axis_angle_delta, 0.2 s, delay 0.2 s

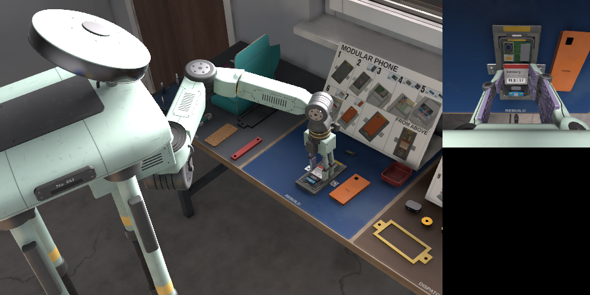R 706 29 38, 0 0 -100, 27 -96 0, 46. Base. Camera -11 -1054 1315, 26 70 -66, 89 -45 -13

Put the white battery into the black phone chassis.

position: 0.0 0.0 -0.1; rotation: -0.50 0.81 0.31 0.1; gripper: 6.1
